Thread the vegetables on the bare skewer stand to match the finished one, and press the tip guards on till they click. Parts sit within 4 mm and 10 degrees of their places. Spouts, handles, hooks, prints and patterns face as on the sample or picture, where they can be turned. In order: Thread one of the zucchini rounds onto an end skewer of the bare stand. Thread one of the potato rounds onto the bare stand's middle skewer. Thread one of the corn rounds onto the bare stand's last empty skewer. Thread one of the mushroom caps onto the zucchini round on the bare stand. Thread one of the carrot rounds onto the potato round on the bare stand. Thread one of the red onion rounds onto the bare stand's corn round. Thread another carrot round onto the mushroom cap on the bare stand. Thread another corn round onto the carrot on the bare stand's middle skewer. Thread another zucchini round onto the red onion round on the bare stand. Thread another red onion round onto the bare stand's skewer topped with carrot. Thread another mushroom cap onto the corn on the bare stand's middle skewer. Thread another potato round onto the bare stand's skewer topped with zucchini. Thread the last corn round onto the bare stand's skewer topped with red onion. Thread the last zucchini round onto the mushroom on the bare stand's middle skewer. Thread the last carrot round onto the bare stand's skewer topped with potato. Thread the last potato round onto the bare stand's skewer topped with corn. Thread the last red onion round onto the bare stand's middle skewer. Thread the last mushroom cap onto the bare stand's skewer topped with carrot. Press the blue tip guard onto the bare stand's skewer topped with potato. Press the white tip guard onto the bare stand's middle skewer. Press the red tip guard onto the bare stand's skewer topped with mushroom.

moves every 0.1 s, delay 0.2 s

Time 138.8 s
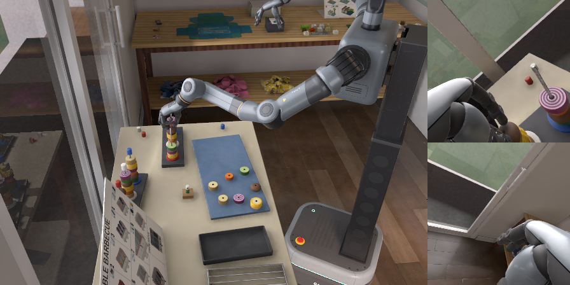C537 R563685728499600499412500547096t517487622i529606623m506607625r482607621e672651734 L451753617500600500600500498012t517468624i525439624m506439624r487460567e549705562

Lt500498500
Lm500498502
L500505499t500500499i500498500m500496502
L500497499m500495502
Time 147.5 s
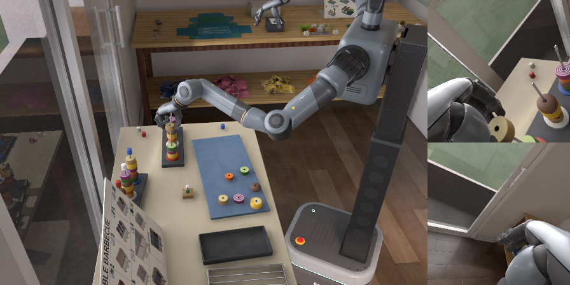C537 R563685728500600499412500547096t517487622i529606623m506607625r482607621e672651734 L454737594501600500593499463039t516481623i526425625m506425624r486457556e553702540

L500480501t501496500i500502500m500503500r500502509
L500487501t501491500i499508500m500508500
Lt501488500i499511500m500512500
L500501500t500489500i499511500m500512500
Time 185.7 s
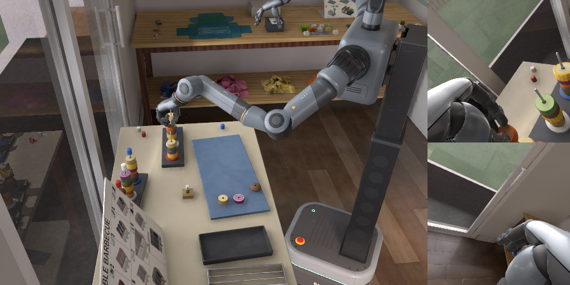C537 R564685728499600499412500547096t517487622i529606623m506607625r482607621e672651734 L453734595500600501593501463008t517466623i525441624m506441623r487460567e552702540

L500537499t500503501i500497501m500496502
L500535498t500503501e505507501
L500531498t500504501m500495503e504505501
L500527499
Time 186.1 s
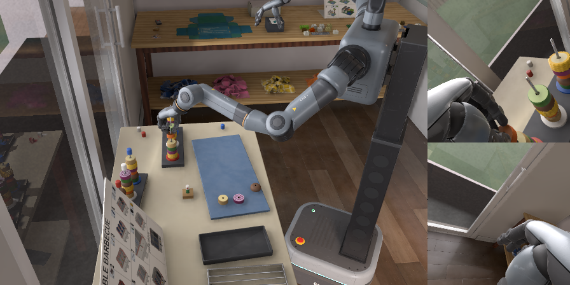C537 R564685728499600499412500547096t517487622i529606623m506607625r482607621e672651734 L454744595500600501593501463008t517466623i525440624m506441623r487460567e554705541

L501523499i500497501m500495503
L501518499t500504501m500494503
Li500501500
L500517499t500504501m500494503
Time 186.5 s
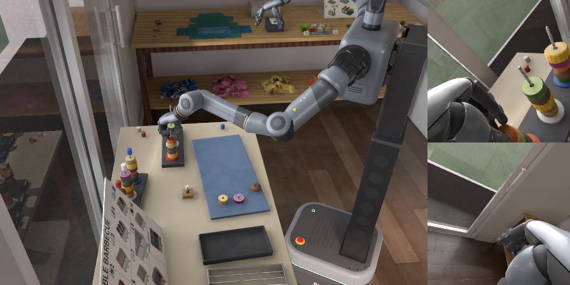C537 R564685728499600499412500547096t517487622i529606623m506607625r482607621e672651734 L454749595499600501593501463011t517467623i525437625m506441624r487460567e554706542

Lm500494503
Lm500493503
L500515498t500507501i500498499m500490503
L500508498i500498500
L500497498t500509502i500497500m500488504
L499476499t500511500i501493500m500482503
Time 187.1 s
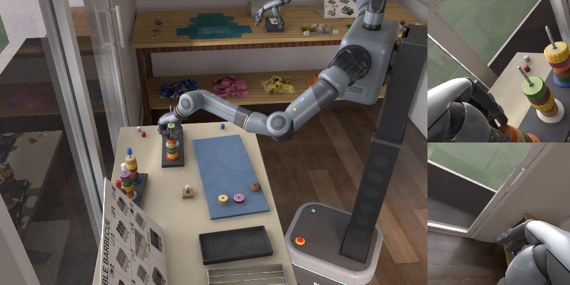C537 R564685728499600499412500547096t517487622i529606623m506607625r482607621e672651734 L454750595499600501593501463011t517467623i525438625m506440624r487460567e554706542

L500458499t500510500i501488500m500480501
L505456496i501489500m500493498
L510468490m500501498
L517488479
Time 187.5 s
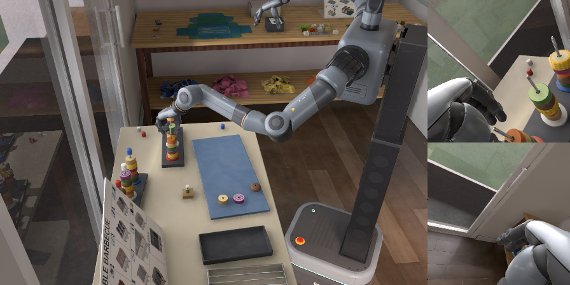C537 R563685727500600499412500547096t517487622i529606623m506607625r482607621e672651734 L453741594501600501593500463036t517479624i526431625m506422627r487460567e553704540

L524504469500501500500
L529513462
L532515459500502500500m500501500
L533515459
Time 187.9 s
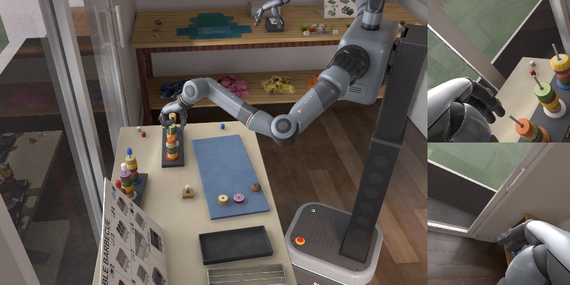C537 R563685728500600499412500547096t517487622i529606623m506607625r482607621e672651734 L460734586500600501593500463043t517483624i526424625m506423625r487460567e559703530

L533514460500501499500
L532513461500501499500
L532513460500502499500
L532514459
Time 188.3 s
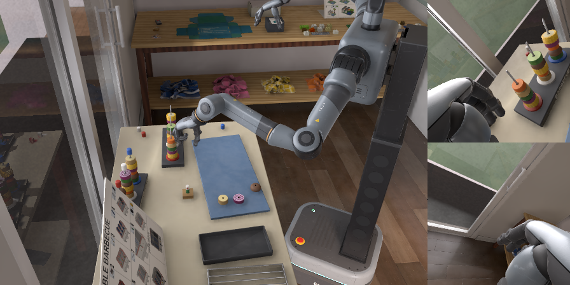C537 R563685727500600499412500547096t517487622i529606623m506607625r482607621e672651734 L475740568500600501592501461042t517483624i526424625m506424625r487460567e575705515

L532515460500501500500
L532517461500501500500
L531520461499502499500
L530524463
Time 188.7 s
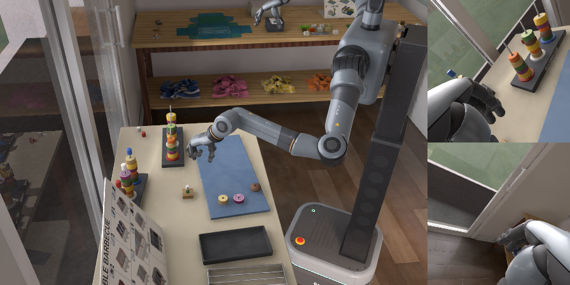C537 R563685727500600499412500547096t517487622i529606623m506607625r482607621e672651734 L488746550500600501591501459042t517483624i526424625m506424625r487460567e593703505

L528526465500501500500
L523527472
L516527480500501500500
L508522489
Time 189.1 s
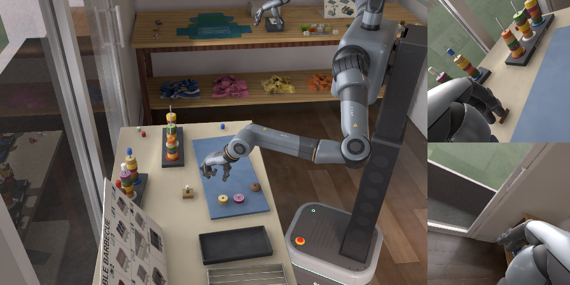C537 R563685728500600499412500547096t517487622i529606623m506607625r482607621e672651734 L501756534500600501590500457042t517483624i526424625m506424625r487460567e609702501

L503515497
L500508500
L500502501
hold
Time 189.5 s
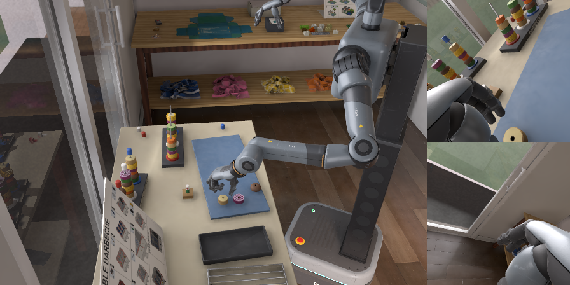C537 R563685727500600499412500547096t517487622i529606623m506607625r482607621e672651734 L506765528500600501590501456042t517483624i526424625m506424625r487460567e614703502

hold
hold
hold
L499508499
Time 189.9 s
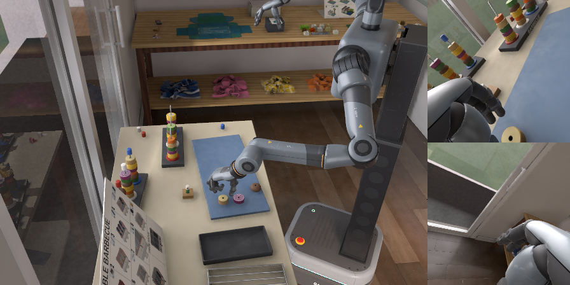C537 R563685728500600499412500547096t517487622i529606623m506607625r482607621e672651734 L506766528500600501590501456042t517483624i526424625m506424625r487460567e614703502

L499517498500500499500
L499520498
L500519499t500496500i500503500m500503500
L500515500t500494500i500505500m500505500
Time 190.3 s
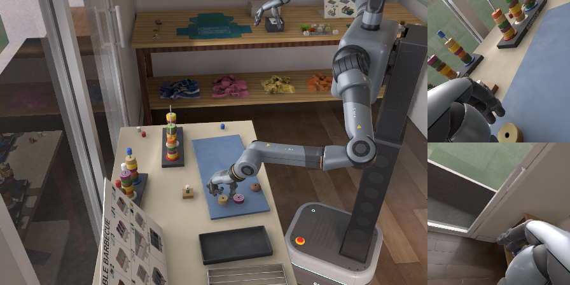C537 R563685728500600499412500547096t517487622i529606623m506607625r482607621e672651734 L506770528501600501590500456042t517483624i526424625m506424625r487460567e613704503

L501510501t500494500m500505500
L500504500t500494500i500505500m500505500
Lt500499500i500501500m500505500
Lt500498500m500501500
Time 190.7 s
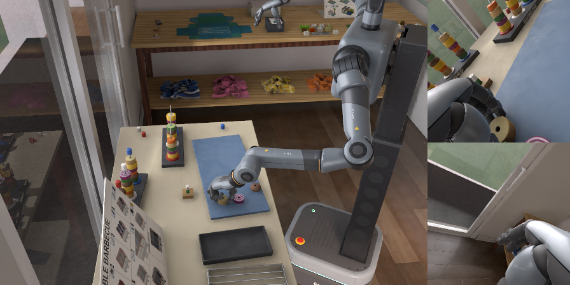C537 R563685728500600499412500547096t517487622i529606623m506607625r482607621e672651734 L506776528501600501590500456033t517478624i526428625m506429625r487460567e612706504

Lt501493498i500502499m500502499r500500499
Lt501488497i500504499m500503498r500500497
Lt501488497i500506499m500505498
L500499500r500500497
L500492500r500500497
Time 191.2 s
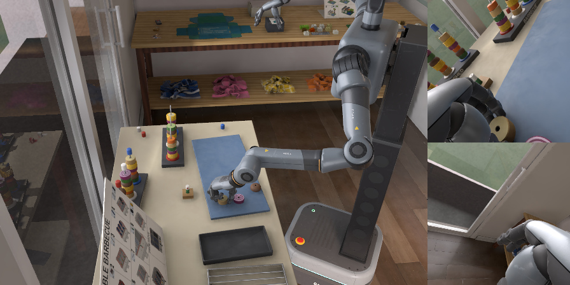C537 R563685728500600499412500547096t517487622i529606623m506607625r482607621e672651734 L505776528501600501590500456031t517477624i526428624m506430625r487460566e612706504

L499482502r500500497
L496469509500499500500r500500497
L491460518500497500500
L485461528500496500500r500499497
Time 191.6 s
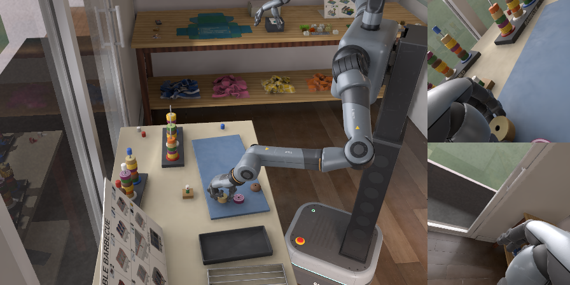C537 R563685727500600499412500547096t517487622i529606623m506607625r482607621e672651734 L505772528501600501590500456030t517476623i526429625m506430624r487460562e612705503

L481466535500495500500
L479471540500495500500
L478474541500495500500r500499498
L478476542500495500500
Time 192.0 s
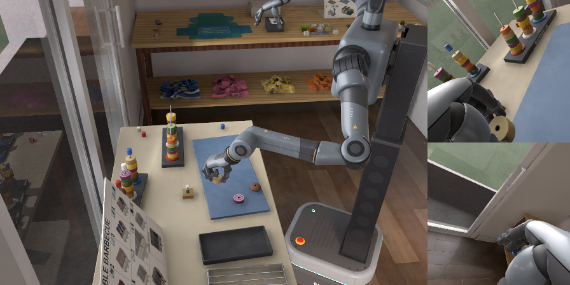C537 R563685728500600499412500547096t517487622i529606623m506607625r482607621e672651734 L500756539501600501592500462030t517476623i526429625m506430624r487459558e607705503

L478477543500495500500
L478480544500495500500
L477482545500495500500
L477483545500496500500
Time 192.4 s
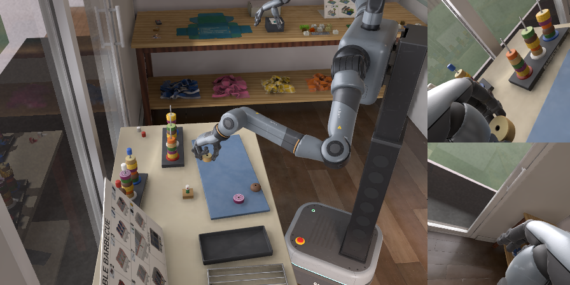C537 R563685727500600499412500547096t517487622i529606623m506607625r482607621e672651734 L490745557501600501595499469030t517476623i526429625m506430624r486458556e593708509

L477484546500496501500
L476486546500495501500
L476486546501495500500
L477487546501495500500
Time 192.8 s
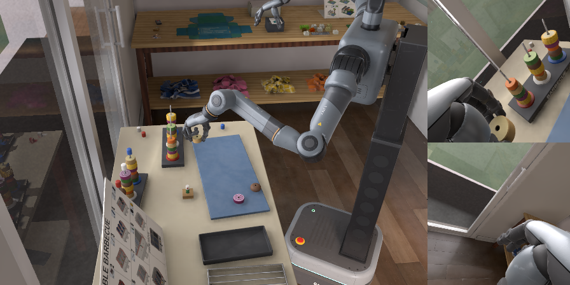C537 R563685728500600499412500547096t517487622i529606623m506607625r482607621e672651734 L480738577501600500597499476030t517476623i526429625m506430624r486458556e575710520

L477489546500495500500
L476490546500495501500
L476491547500495501500
L476494547500495501500
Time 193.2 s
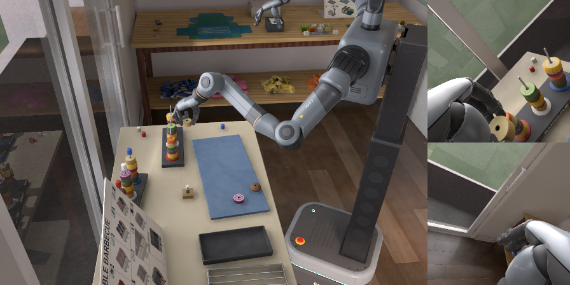C537 R563685728500600499412500547096t517487622i529606623m506607625r482607621e672651734 L470732598501600500599499483030t517476623i526429625m506430624r486458556e560709536

L476496547500495501500
L476500547500495500500
L477503546501495500500
L479505541501496501500
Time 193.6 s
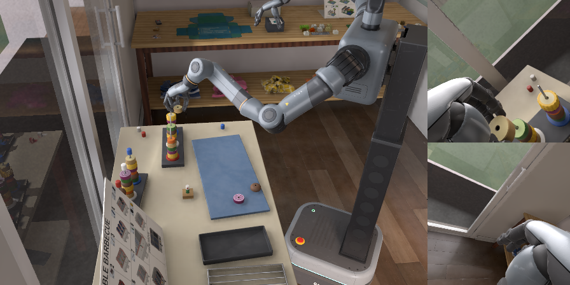C537 R563685728500600499412500547096t517487622i529606623m506607625r482607621e672651734 L460729618501600500600499491030t517476623i526429625m506430624r486458556e549704557

L483507533
L489509520500499501500
L495509509
L499506502
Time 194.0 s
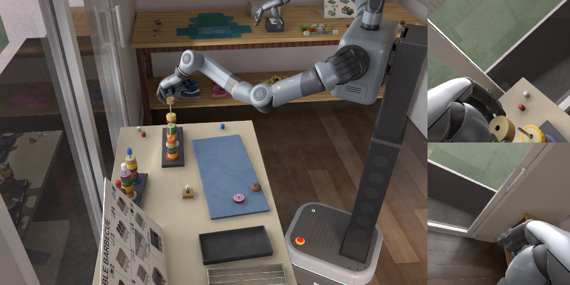C537 R563685728500600499412500547096t517487622i529606623m506607625r482607621e672651734 L451731637501600500600499497030t517476623i526429625m506430624r486458556e544696577

L500503500
hold
hold
L502502500
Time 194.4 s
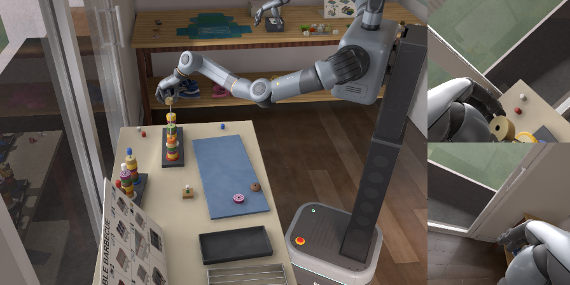C537 R563685727500600499412500547096t517487622i529606623m506607625r482607621e672651734 L449733639500600500600500497030t517476623i526429625m506430624r486458556e544694581

L503503499
L502504499
L501504499
L501505500
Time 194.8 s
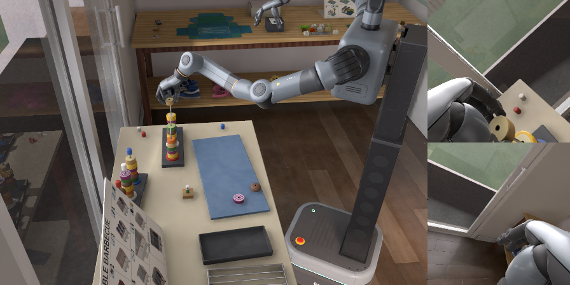C537 R563685728500600499412500547096t517487622i529606623m506607625r482607621e672651734 L450734639500600500600500497030t517476623i526429625m506430624r486458556e544695580

L500506500
L500506500
L500506500
hold
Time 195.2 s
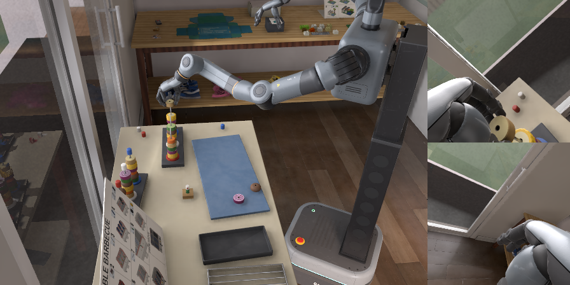C537 R563685728500600499412500547096t517487622i529606623m506607625r482607621e672651734 L450736639500600500600500497030t517476623i526429625m506430624r486458556e545696580

L500505499
hold
hold
L500502499t500493499i500505499m500504499
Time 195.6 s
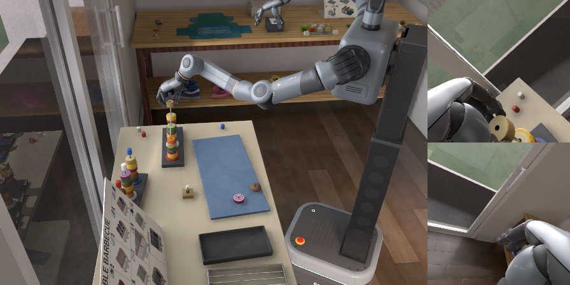C537 R563685727499600499412500547096t517487622i529606623m506607625r482607621e672651734 L450737639500600500600500497030t517476623i526429625m506430624r486458556e545696581

L500501499t500498500i500502500m500501500
L500501500t500501500i500499500m500499500
Lt500501500
Lt500501500i500498500m500498500
L500500499t500502500i500497500m500497500
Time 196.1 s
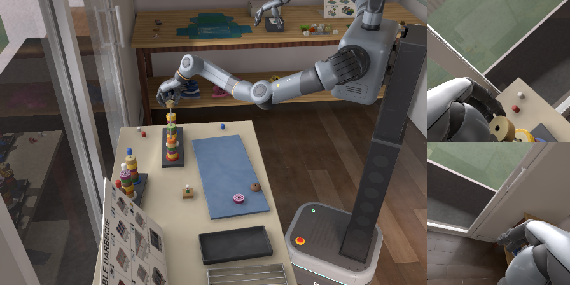C537 R563685728500600499412500547096t517487622i529606623m506607625r482607621e672651734 L450737639500600500600500497033t516478624i526428625m506429624r486458556e545696581

L500495499t500504500i500496500m500496500
L500489500
L499482501r500501504
L498479501t500496500i500503500m500503500r500502510e495490499
L499486501t500490500i499509500m500509500
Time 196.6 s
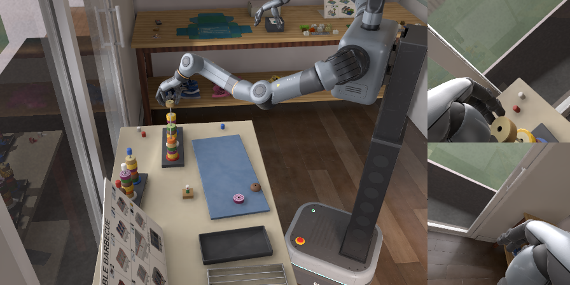C537 R563685728500600499412500547096t517487622i529606623m506607625r482607621e672651734 L450735639500600500600500497040t516481624i526424625m506425624r486458556e545696580

Lt500488500i499512500m500512500
L500502500t500493500m500508500r500500502
Lt501497499i500502499m500501499
L500502500t500501500i500503500m500502500
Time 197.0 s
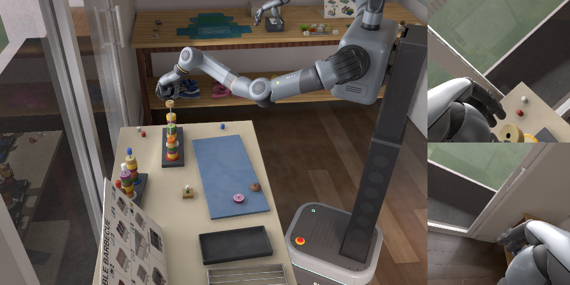C537 R563685728500600499412500547096t517487622i529606623m506607625r482607621e672651734 L450729639500600500600500497025t516474624i526431625m506432625r487460566e543693580

L500501500i500501500m500500501
L500501500t500497500i500503500m500503500
L500502500t500499500m500502500
Lt500499500
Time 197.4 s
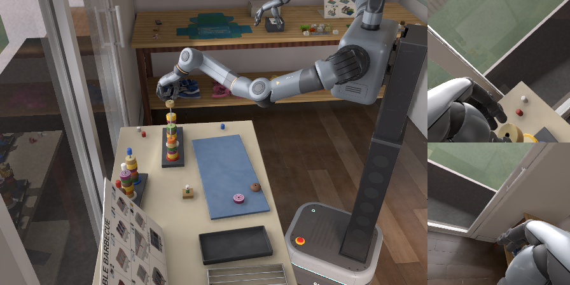C537 R563685728500600499412500547096t517487622i529606623m506607625r482607621e672651734 L450730639500600500600500497019t517471623i525436625m506436625r487460566e543693580

L500502500t500496499i500503499m500503499r500500499
L500505500t500499500i500499500m500501500r500500501
L501509500t500496499i500501500m500502499r500500499
L501516499t501494499i500503500m500503499r500500497
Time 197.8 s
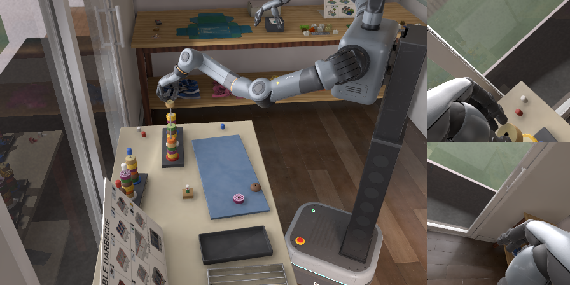C537 R563685728500600499412500547096t517487622i529606623m506607625r482607621e672651734 L450731639500600500600500497015t517469623i525438624m506438624r487460566e543693580

L501524499t501492498i500504499m500504499
L500532499500500499500t501493498i500504499r500500497
L499538498r500500497
L498538497t500499500
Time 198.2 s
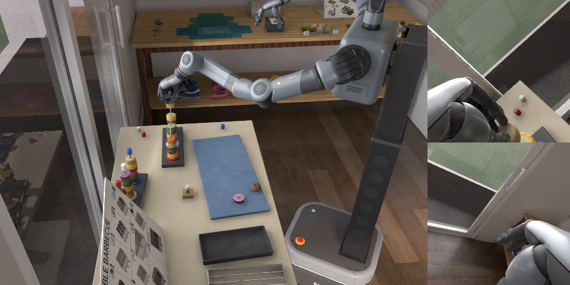C537 R564685727499600499412500547096t517487622i529606623m506607625r482607621e672651734 L450734640499600501600501497005t518463622i525441624m506443622r487460564e544694581

L499535497t499504502i500499501m500497502r500500497
L499533496t499503502r500500497
L499528496
L499522496t499504502r500499499
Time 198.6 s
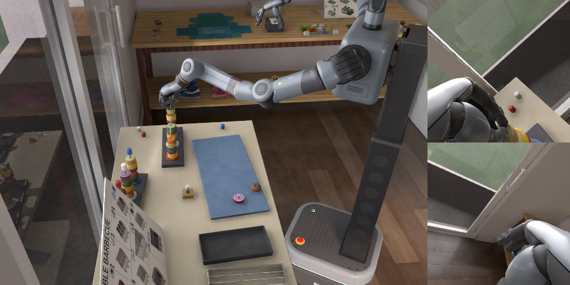C537 R564684727499600499412499547096t517487622i529606623m506607625r482607621e672651734 L450742640498600501600502496000t519459620i524443623m506445621r487460561e546696583

Lt499505502i500497501r500498500
Lt499506502i500496501m500496502r500499501
Lr500500502
Lt499507503m500495503r500501503
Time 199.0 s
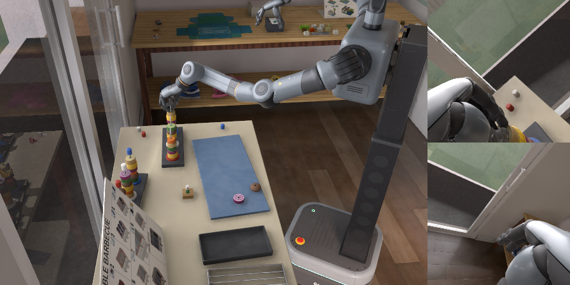C537 R564684727499600499412499547096t517487622i529606623m506607625r482607621e672651734 L450744641498600501600502496000t518459621i524444623m506445622r487459559e546697583

L499521496i500496502r500501503
L499523496t498508503r500500503
L499524495i500496502r500500503
L499525495
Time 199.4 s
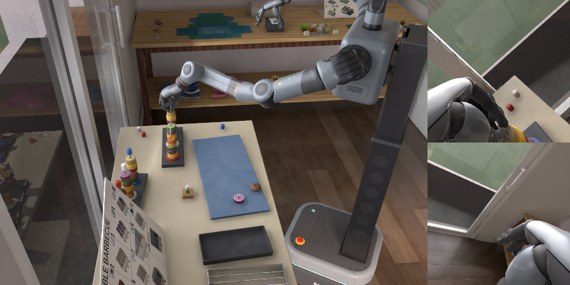C537 R564684727499600499412499547096t517487622i529606623m506607625r482607621e672651734 L450744641498600501600502496000t518459621i524444623m506445622r487459561e546696583

hold
Lr500500501
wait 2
L499526495
L499527495
L499529495
L499532496
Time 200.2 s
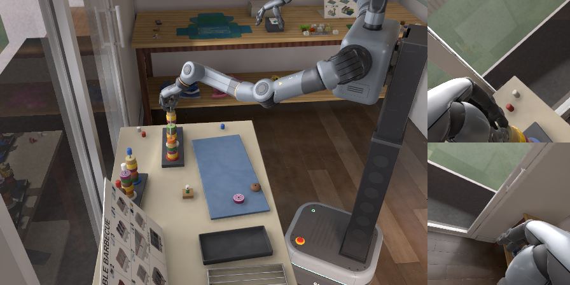C537 R565684727499600499412499547096t517487622i529606623m506607625r482607621e672651734 L450744641498600501600502496000t518459621i524444623m506445622r487459565e546697583

L499533495
L499535495
hold
hold
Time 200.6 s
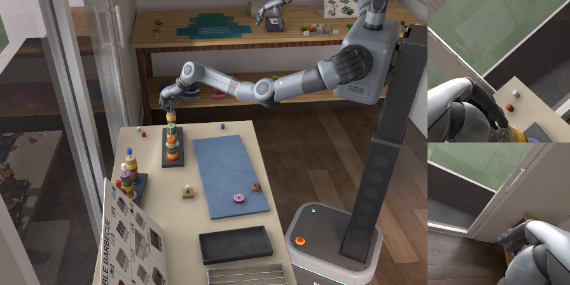C537 R565684727499600499412499547096t517487622i529606623m506607625r482607621e672651734 L450745641497600502600503496000t518459621i524444623m506445622r487459565e546696584

L499526495
L499515495t499509502i500495501m500495502r500500501
L498495495t499513502i501490501m500490502
L499475494t499520502i501484501m500483502r500500502
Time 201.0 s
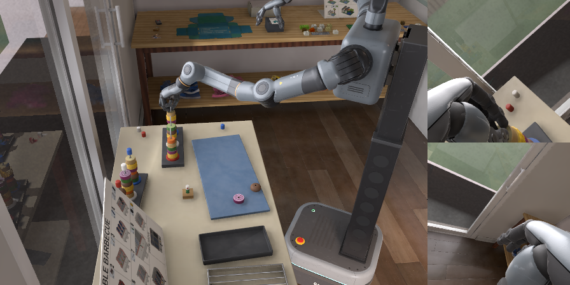C537 R565684727499600499412499547096t517487622i529606623m506607625r482607621e672651734 L450745641498600501600502496000t518460621i524444623m506444622r487459565e546696584

L502459490t499520501i502481501m500480502
L508458482m500487501e495498475
L513472468i501493500e499507463
L515486457
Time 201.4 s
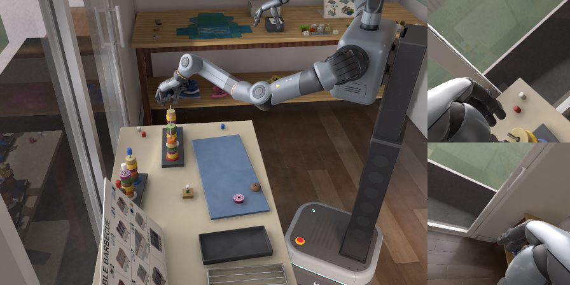C537 R563685728500600499412500547096t517487622i529606623m506607625r482607621e671651734 L450733637500600500600500497038t517480624i526426625m506426625r487459567e545696580

L517496451
L519500450
L523504451
L526505453
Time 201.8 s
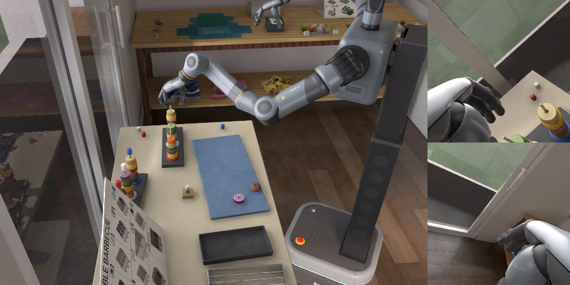C537 R563685728500600499412500547096t517487622i529606623m506607625r482607621e672651734 L457727619500600501600500497046t516485624i526422624m506422625r487459567e547701561

L527508454500499499500
L527510454
L527512455e531507459
L528512455
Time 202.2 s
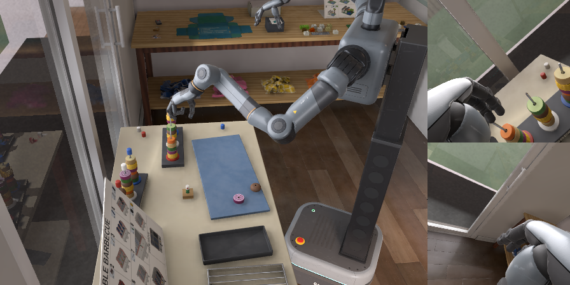C537 R563685728500600499412500547096t517487622i529606623m506607625r482607621e672651734 L468730598500600501600500498046t516485624i526422624m506422625r487459567e556708542

L529513456
L529513457
L530514458
L530515459
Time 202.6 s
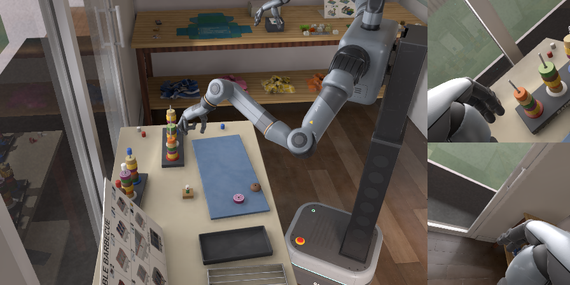C537 R563685727500600499412500547096t517487622i529606623m506607625r482607621e672651734 L480735579500600501600500498046t516485624i526422624m506422625r487459567e571711525

L530516460
L530517460
L531518461500499500500
L532519462
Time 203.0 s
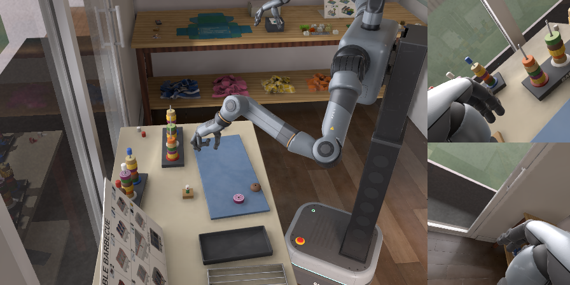C537 R563685728500600499412500547096t517487622i529606623m506607625r482607621e672651734 L493741561500600501600500498046t516485624i526422624m506422625r487459567e590712513

L533520463e546491488
L533521465
L533523466
L531525467
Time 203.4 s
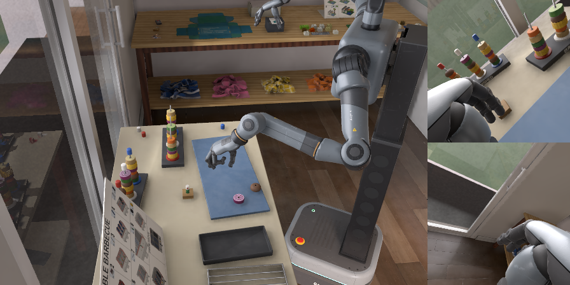C537 R563685728500600499412500547096t517487622i529606623m506607625r482607621e672651734 L506750544500600502600500499046t516485624i526422624m506422625r487459567e611709507

L526525473
L519524480
L510520489
L504515497
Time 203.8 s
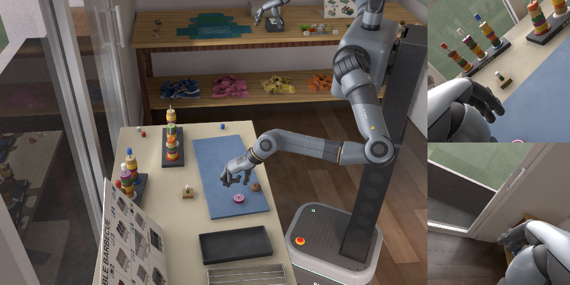C537 R563685727500600499412500547096t517487622i529606623m506607625r482607621e672651734 L519760531500600502600500499046t516485624i526422624m506422625r487459567e628706506

hold
L500502500
hold
hold
